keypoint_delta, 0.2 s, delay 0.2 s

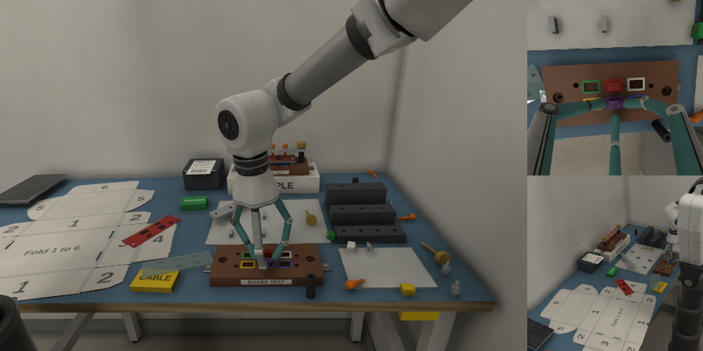R -11 397 474, 7 100 4, 82 -4 -56, 25, tips 0 -23 199, 18 10 200, -11 6 198. Base. Camera 435, -2 41 91, 100 4 0

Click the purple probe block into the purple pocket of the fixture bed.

R507488509498500485476503500t500507500i492495500m505497501 B500500500
